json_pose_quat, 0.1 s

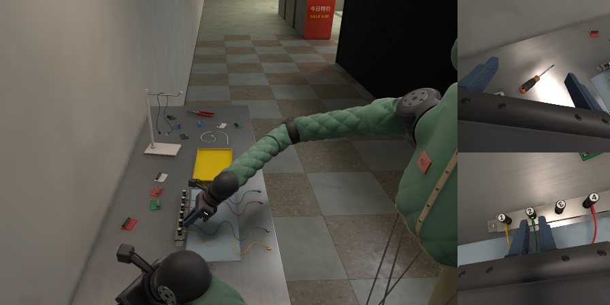R 849 -193 880, 66 1 -75, 1 -100 0, 17. L 919 304 1118, 63 -42 -66, -55 -83 0, 110. Base. Camera 725 803 1721, -2 -87 -49, -100 2 0
{"right": {"position": [0.849, -0.193, 0.880], "rotation": [0.002, -0.935, -0.006, -0.354], "gripper": 0.017}, "left": {"position": [0.919, 0.304, 1.118], "rotation": [0.121, 0.871, -0.263, 0.397], "gripper": 0.110}, "base": [0.000, 0.000, 0.000]}

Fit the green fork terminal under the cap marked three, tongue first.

{"right": {"position": [0.848, -0.193, 0.878], "rotation": [0.001, -0.925, -0.006, -0.380]}, "left": {"position": [0.920, 0.303, 1.119]}}
